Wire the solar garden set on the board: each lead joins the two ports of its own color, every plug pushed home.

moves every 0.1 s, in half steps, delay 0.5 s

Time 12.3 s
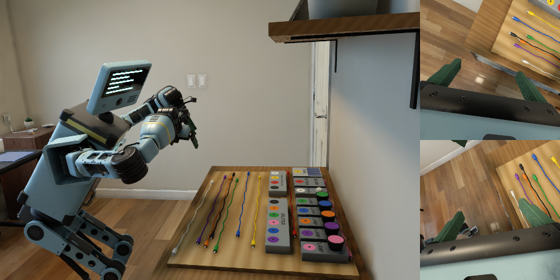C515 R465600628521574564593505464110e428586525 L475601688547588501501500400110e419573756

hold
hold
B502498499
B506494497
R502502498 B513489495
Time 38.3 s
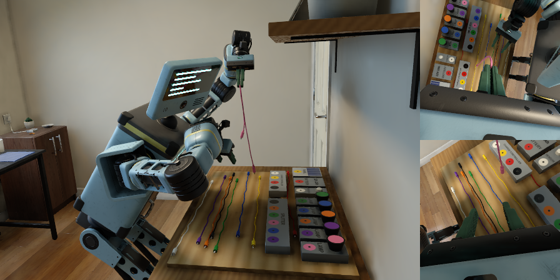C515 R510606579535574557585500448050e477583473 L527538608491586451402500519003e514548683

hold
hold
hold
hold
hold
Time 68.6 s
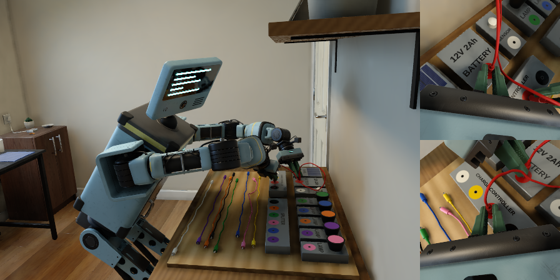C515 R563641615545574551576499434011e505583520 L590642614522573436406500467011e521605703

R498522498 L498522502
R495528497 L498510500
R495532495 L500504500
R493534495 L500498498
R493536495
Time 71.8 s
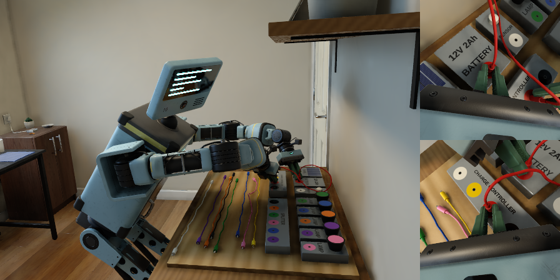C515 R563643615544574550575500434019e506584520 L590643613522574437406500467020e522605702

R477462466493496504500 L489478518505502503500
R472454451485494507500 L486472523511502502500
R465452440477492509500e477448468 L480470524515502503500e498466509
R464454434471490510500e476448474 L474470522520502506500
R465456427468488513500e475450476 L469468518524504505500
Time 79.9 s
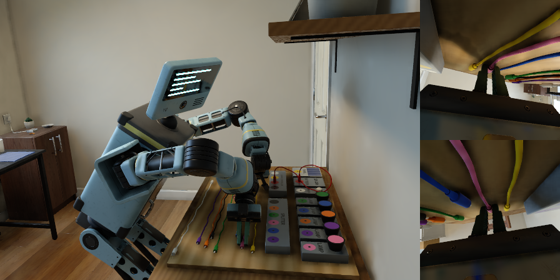C515 R516651500485568428598499479011e487573487 L539652635490568573401500486011e530574659

R531432494533510483500e447500458 L516426415464496491500e483462497
R540436488533510483500 L518436405464496491500e491476484
R548444484534510485500 L518446396464496491500e495486476
R556448483533510483500 L519452392462496491500e496490470
R559452480533510483500 L521458392462496491500e498494468
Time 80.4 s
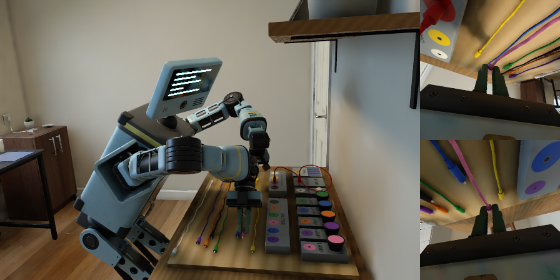C515 R517640501490584447596494472011e476568477 L540636628493584554401502484011e526565668

R563456477533510483500 L520462388462496491500e499498465
R567460476531508482500 L520466386461496489500e500500461
R567464476531508482500 L522470385461496489500e502506459
R569464476533510483500 L522472383462496491500e502510457
R571466476533510483500 L522474383462496491500e501512455
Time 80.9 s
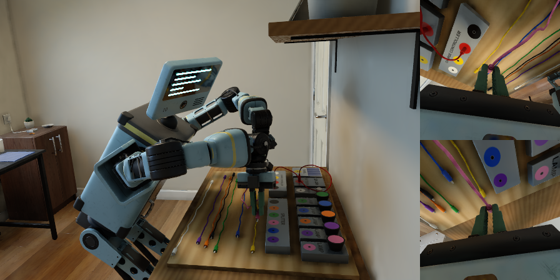C515 R532622497502598480591490459011e464569469 L546619598500598519402504478011e524558662

R573468475533510483500 L523474383463496489500e499514453
R573468475533510481500 L523474383461496489500e498516451
R572468473533510481500 L522474383461496489500e496516450
R572470471533510483500 L522472383461496489500e496520448
R560492476533510483500 L516480385461496489500e495522446
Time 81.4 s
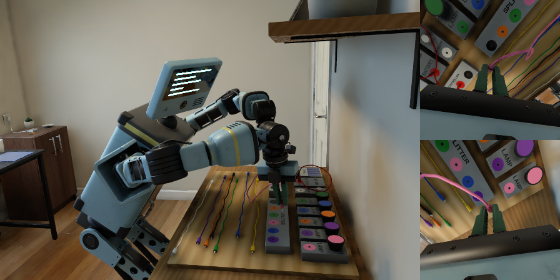C515 R550611490517598511585491449011e467571469 L551611566508598483404503473011e524560650

R539522480533510483500 L506494387464496491500e492526451
R510548488529510484500 L484526411470496492500e498524472
R483562497524508487500 L460560451476498493500e509516506
R471564508515504491500 L448582486485500497500e513510522
R473562509 L452586504
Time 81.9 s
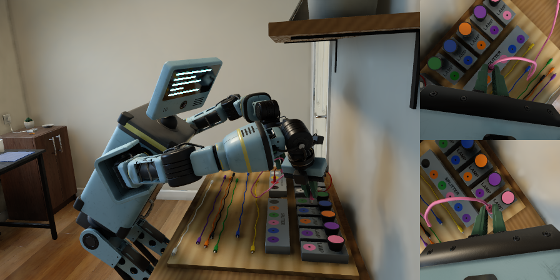C515 R567604484532588536580495440011e475574474 L556604538516587454405502469011e523563638

R483554506 L465574507
R492542500500500502500 L482556504
R496524501 L494532501
L498514500
hold
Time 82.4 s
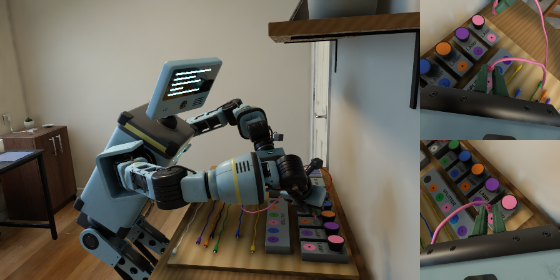C515 R566619483545574550575499434011e466588465 L547618523522574436406500467011e524568634

L500500502
hold
L500500500
R500506500 L498504502
R496516499 L497516507
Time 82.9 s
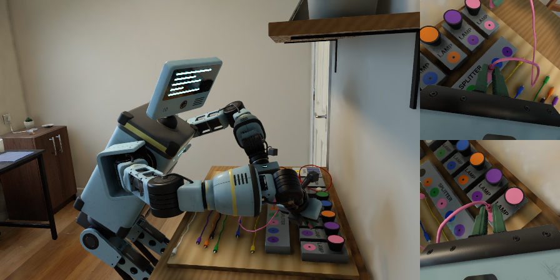C515 R565625483544574551575500434011e464590463 L545626523522574437406500467011e525571634

R493526497 L498528509
R496534499 L499538504e502508498
R498536500 L500542500
R500536500 L500540500
R500532500 L500536500
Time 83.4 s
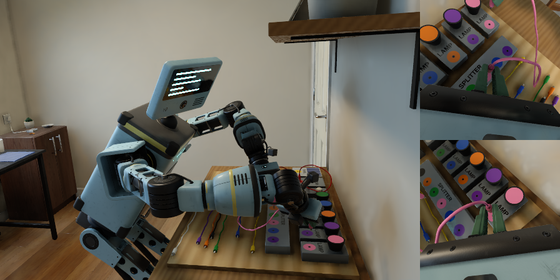C515 R565626483544574551575500434011e465590463 L544627523522574437406500467011e525571634

R500528500e498504500 L498530500
R500520500 L500522500
R500514500 L500516500
R500514500 L500512500
R500510498 L500510500
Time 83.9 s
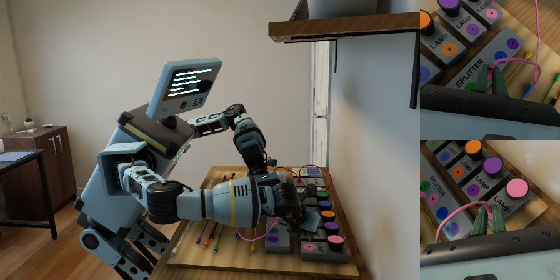C515 R564636483544574551575500434011e463595463 L544638524522574437406500467011e526575633

R498510498 L498510500
hold
L500508500
hold
hold
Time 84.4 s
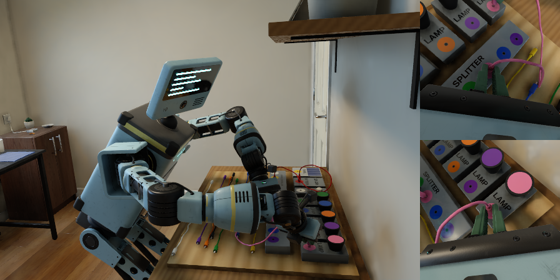C515 R564640483544574551575500434011e463596463 L544642524522574436406500467011e526577633

L498520502
L497530505
L497534507e501510496
L497534507e499506496
R498512498 L497536507
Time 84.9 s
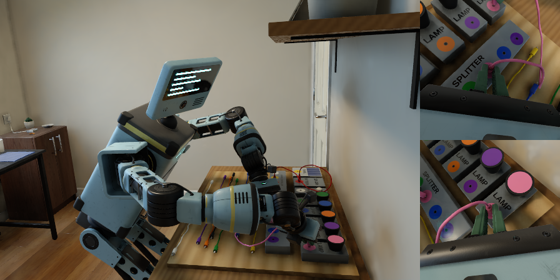C515 R564640483545574551575499434011e463596463 L544642524522574436406500467011e526577633

R498516498 L497530507
R497524496 L499520504
R495530497 L498508500
R495536495 L500502500
R495538495 L500498498
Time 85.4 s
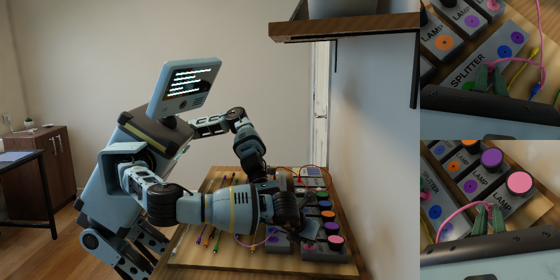C515 R564640483545574551575499434011e463596462 L544644524523572434405500467011e526578633

R495532495 L500496498
R495530495
R497520496 L500494500
R498510498
R500504500
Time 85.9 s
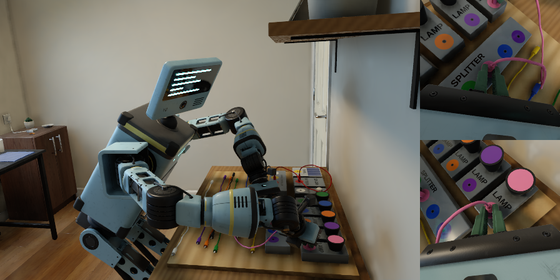C515 R564642483546572552575499434011e463598462 L544644525522574436406500467011e526578632

R500498500
hold
R500496500
hold
hold
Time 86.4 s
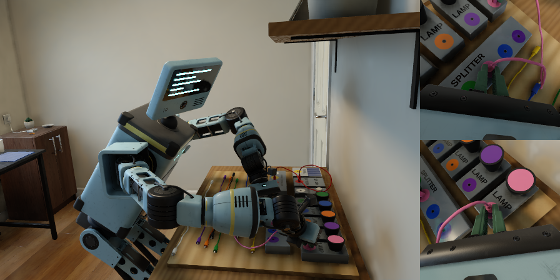C515 R564642483545573551575500434011e463598462 L544644524522574437406500467011e526578632

R500496500500500500510 L500494500498500498510
R500496500500500500508 L500494500498500498508
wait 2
R495498497 L499498506
R490488492 L495486515
R482470489496498501500e484478493 L490468533504502501500
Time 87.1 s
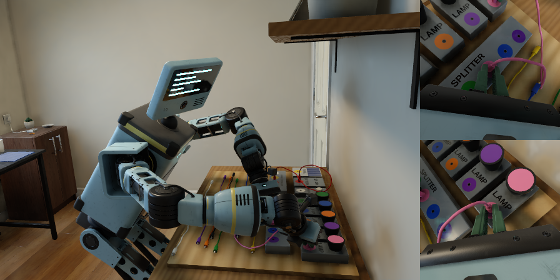C515 R564642483544574551575500434018e464597463 L544643524522574437406500467021e526577632

R470454494489496504500 L488456553515504501500
R462446514480494510500 L488448574525506501500
R460448535470492514500 L489448588531508504500e494450550
R463454550467490517500 L491450596535510503500e490450551
R464460562467490517500 L492454602539510502500e489458549
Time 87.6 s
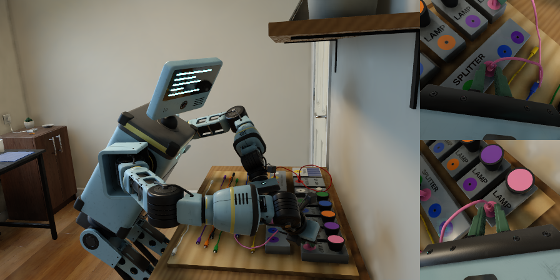C515 R563640482544575550576500434019e462595462 L543641527522574437405500467019e526574636

R462470567467490517500 L493462607540510504500e489464547
R463478569467490517500 L492470612540510504500e496482552
R461484571467490517500 L493482616539510502500e500494551
R462492573467490517500 L493492618539510502500e504504548
R462496573467490517500 L493498618540510504500e504508548
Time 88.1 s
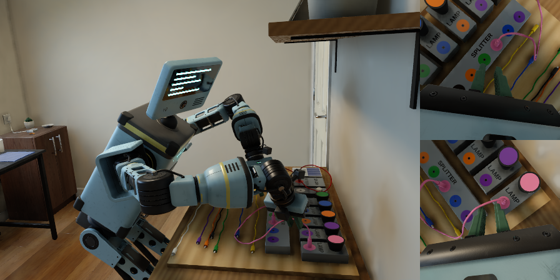C515 R554627488533587536580494440019e459586461 L541629546518587453404505474019e525563647

R459498571467490519500 L493502618540508504500e505514546
R459502571467490519500 L495504619540508504500e503516546
R462504573467490517500 L495508619539510502500e497506546
R461508571467490517500 L495512617539510502500e492498542
R461510571467490517500 L495514617539510502500e490496543
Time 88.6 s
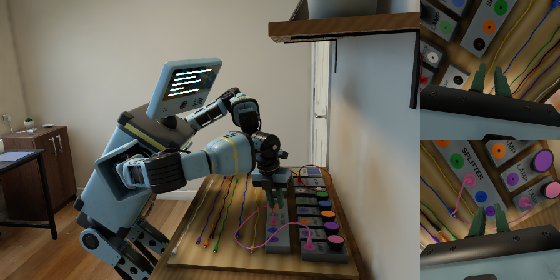C515 R543622507517598508586489450019e466574467 L539621576513598485402511486019e524559661

R463516571467490517500 L493520618540510504500e491500538
R463522571467490517500 L495526615540510504500e493504536
R462530567469490516500 L496534611539510502500e495508534
R465538558469490516500 L497540607539510502500e497514527
R467546541467490517500 L499546596539510502500e503518516
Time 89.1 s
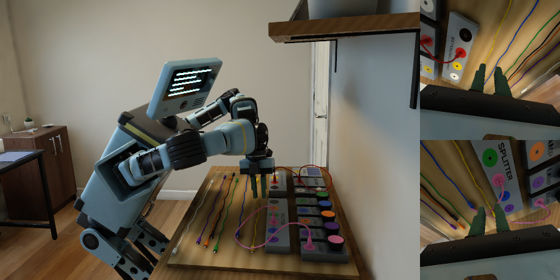C515 R531623528501597474592489463019e483563487 L537623611510597522401511499019e523560677

R473554518467490517500 L500552584539508502500e507512496
R483550497470492514500e526522560 L502548563535508503500e512512479
R491538485476494513500e514504550 L504538538529508502500
R495522487485496509500e505494534 L504524520518506500500
R498508492 L502510508
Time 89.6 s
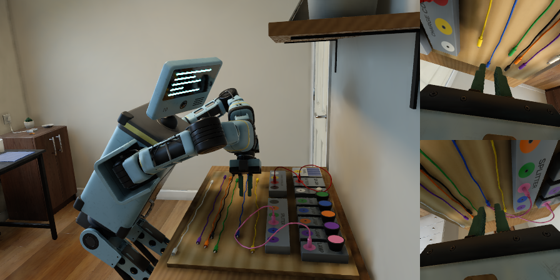C515 R521631545490583445596494474019e497563512 L536631641511583554401506512019e522563685

hold
R500500500500500500500
hold
L501504504
L503512514
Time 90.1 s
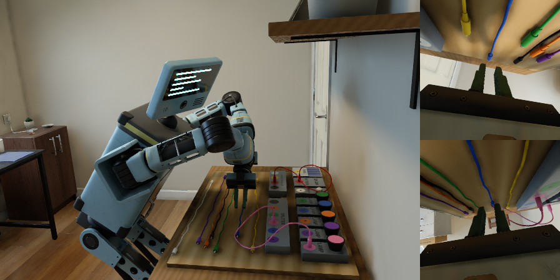C515 R518641545486567427598500481019e501566523 L537641653514567573402500519019e524566681

L506522527500498500500
L510532539
L508534541
L507530533
L504526522500498500500
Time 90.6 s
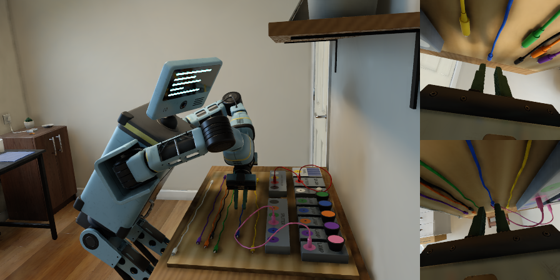C515 R518641544486567427598500481019e501566523 L537641654515567573402500519019e525566681

L502520510
L500514502
hold
hold
hold
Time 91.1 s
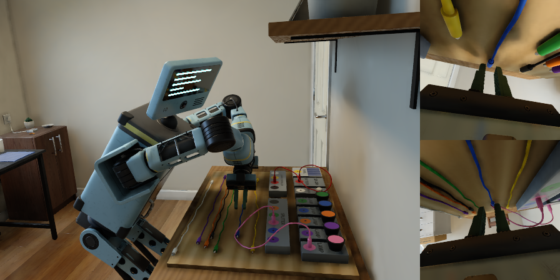C515 R518641544486567427598500481019e501566523 L539649663514567573402500518019e524571688

L500504500500502500481
hold
hold
hold
hold
hold
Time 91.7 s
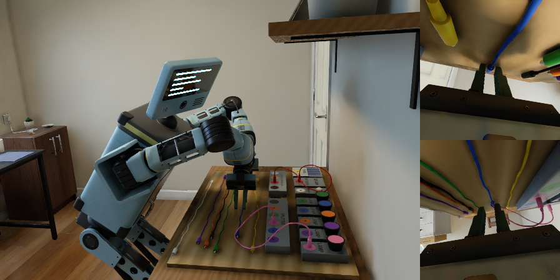C515 R518641544486567427598500481019e501566523 L539652664513567573402500517019e525573688

L500502502498500500500
L501494506
L503482516
L506474529
L508472541e475482540
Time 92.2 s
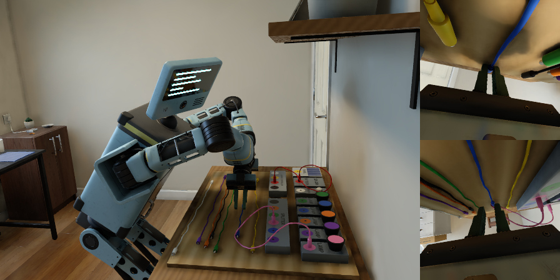C515 R518641544486567427598500481019e501566523 L539652664514566573402500518011e525573688

L508480551e471492551
L509486553e471514561
L507490544e477516547
L506494531e484508530
L503498516
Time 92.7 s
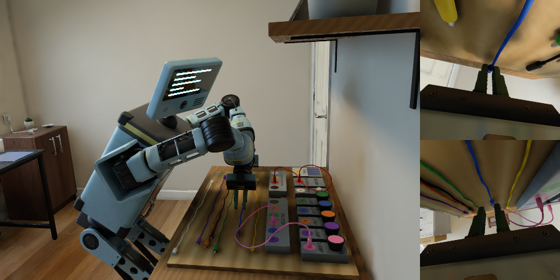C515 R518641544486567427598500481019e501565523 L540647670513567573402500518011e521570695

hold
L500500500
hold
R500500498
R498506492
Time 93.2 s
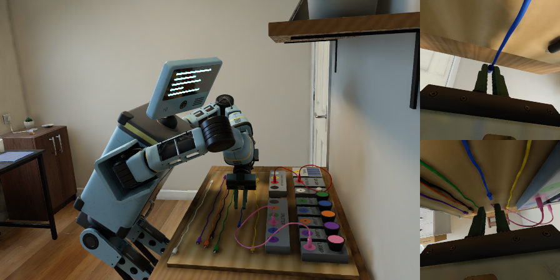C515 R518641544486567427598500481019e501565523 L542645680513567573402500518011e515572706

R496516482
R494528471
R494534462
R493534465
R495530475
R498524488
R499518496
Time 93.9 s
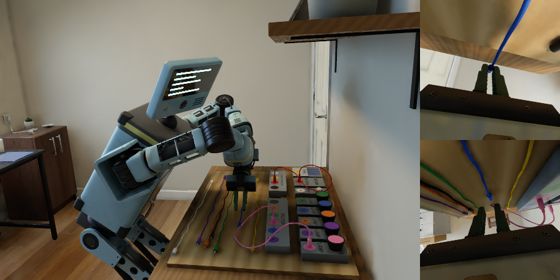C515 R517643542486567427598500481019e501567520 L542645680513567573402500518011e515572706

R500510498
hold
hold
hold
R500506500502498500481
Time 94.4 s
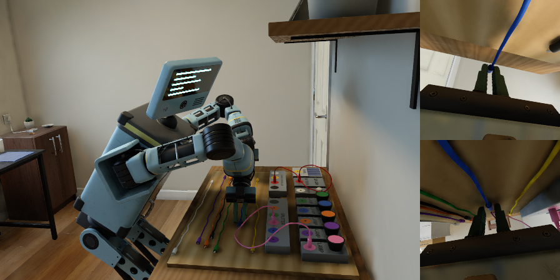C515 R516651535485567427598500481019e502571516 L542645680513567573402500518011e515572706

hold
hold
hold
R500504500502502502500 L503496493498500500500
R500496502508502498500 L506484478494498499500
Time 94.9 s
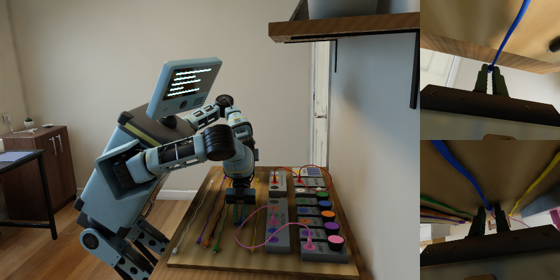C515 R516651535486567427598500481019e502571516 L542645680513567573402500518011e515572706

R500486502513504495500 L510470459487496498500
R501474504520506490500e476468464 L514458440479494498500
R503464504526508487500 L518448425471492498500
R505456503530508486500 L520442414465492499500
R506454499532510485500 L522440408465492497500e501468475
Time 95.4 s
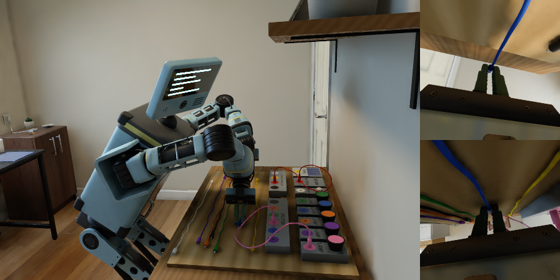C515 R516651535486568428598499481011e501571515 L542643678513569572402501517011e515571705

R509456496533510483500 L525446401465490497500
R513456491533510483500e452502422 L526454395463490497500
R516458487534510485500e451516420 L525468391463490497500
R519462484534510485500e449514429 L529478388463490497500
R523464481531510484500e450522433 L528490384463492497500
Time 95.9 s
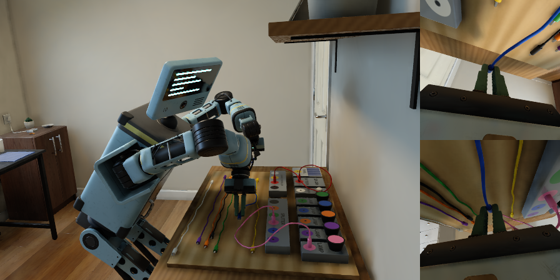C515 R517641536491585448596494473011e492562501 L547630658510585552401506510011e516565700

R524466477531510484500e452538434 L528498384462492495500
R525470473534510485500 L530500384462490495500
R527474470534510485500 L532500383463490497500
R529476470531508484500 L529500382463492497500e520516449
R531478469531508484500 L530500384462490495500e516514450
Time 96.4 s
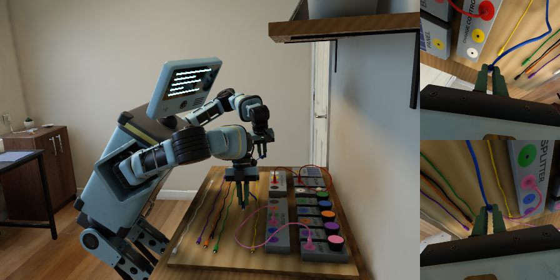C515 R521631533501597475592490463011e481563485 L554621631509597524400509498011e519562691

R530482467533510483500 L530498384462490495500e516520450
R532486465533510483500 L532500383462490495500e516526450
R533490463533510483500 L532498383462490495500e516530448
R533494463533510483500 L532498383462492495500e514532446
R532500465533510483500 L532498383462492495500e511532443
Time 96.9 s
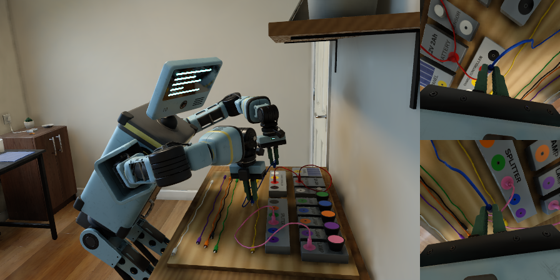C515 R528623525515599504587489452011e467572469 L561621598511599491401509487011e526566677

R530506467532510485500 L531502388464490495500e508532439
R524516475530508486500 L528508396467490496500e504536448
R517524482526508487500 L524518416471492496500e505540456
R511520492520506490500 L518530445477494496500e505536476
R504516499513504493500 L509534472485496497500
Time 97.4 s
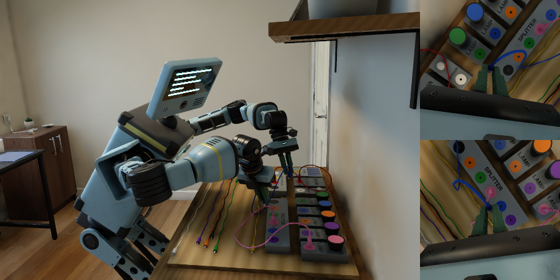C515 R538620514533588535580494440011e453582459 L570620563516588456404505474011e530575659

L504522491
L500506500498500500500
hold
hold
hold
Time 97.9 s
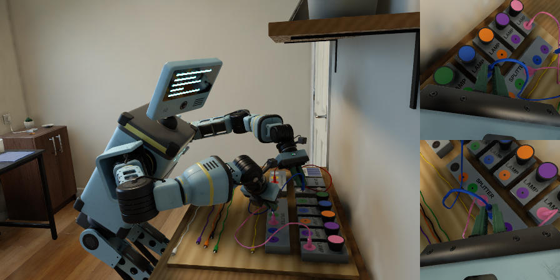C515 R542625510544575550576500434011e446590456 L575626544522575437406500467011e531584649

hold
R498512500 L500512498
R498524498 L500524498
R498536498e496504499 L502534498
R500538500 L502538500
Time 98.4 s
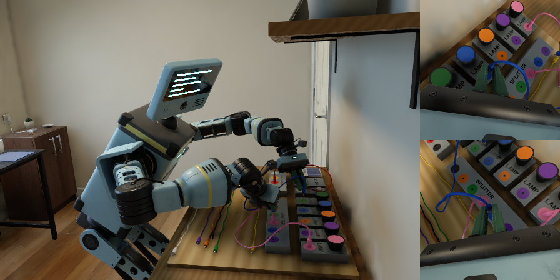C515 R542625510544574550575500434011e446590456 L575626544522574437406499467011e532584649

R500540500 L500538500
R500538500 L498538500
R498530500 L500528500
R498524500 L500524502
R500518500 L500518502
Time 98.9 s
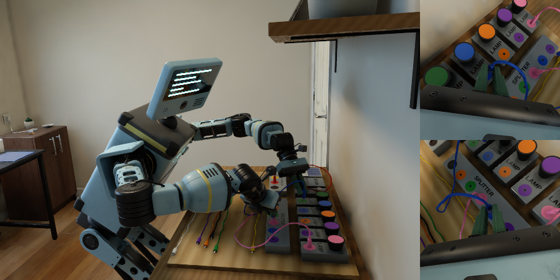C515 R542632510544574550575500434011e445591456 L575633543522574437406500467011e532587649

R500514500 L500514500
R500510500 L500512500
R498512500 L500510500
L500510500
hold
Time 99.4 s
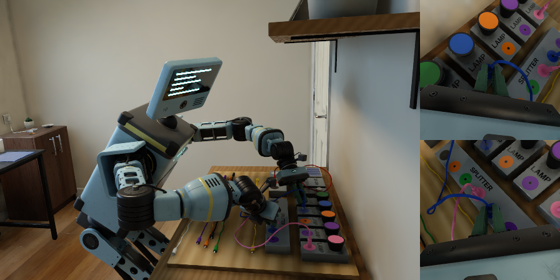C515 R542640510544574550575500434011e446594456 L575640543522574437406500467011e532592649

hold
L498520502
R498508498 L499532504
L499538504
L497540505
R498512498 L497534505
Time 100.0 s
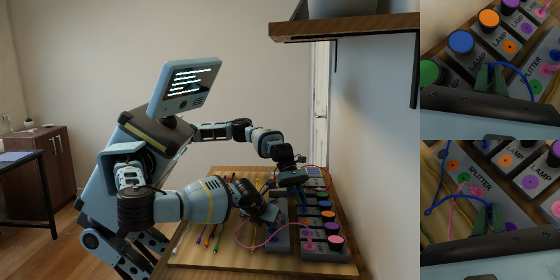C515 R542641510545574550575499434011e445595456 L575641544522574436406500467011e532592649

R496516499 L497532505
R495524497 L498520502e498498492
R495532497 L500510500e498490488
R495536495 L500504498e498494490
R495534497 L500500498e499496494
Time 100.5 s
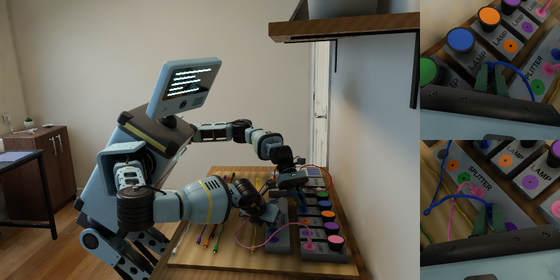C515 R542641510545574550575499434011e445595456 L575643544523572434406500467011e533594650

R493532497 L500498498
R493528497497500507500
R496518499
R498506500
R498500502
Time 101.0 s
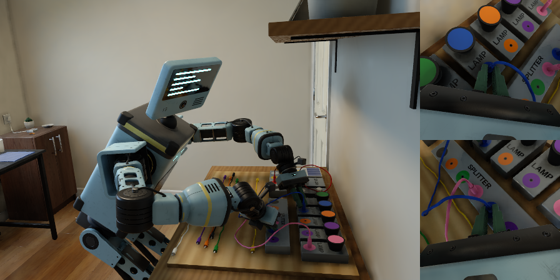C515 R542643510546572551575498434011e445596456 L575643544522574436406500467011e532593649

R498494502
hold
R498494502
hold
hold
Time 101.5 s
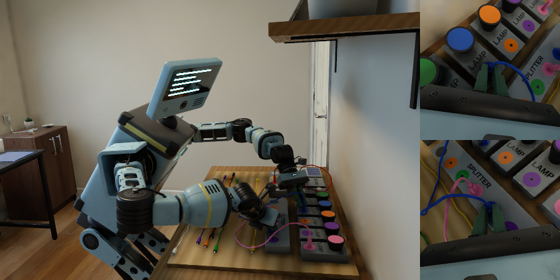C515 R542643510545573551575499434011e445596456 L575643544522574437406500467011e532593649

R496504499e496494499
R495514497
R493520497
R495522497
R495524497
R495522497
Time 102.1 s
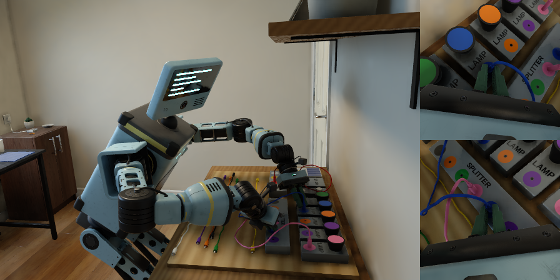C515 R542643510544575550575500434011e446596456 L575643544522575437406500467011e532593649

R496516499
R496510501
R498506500
R498502500
hold
hold
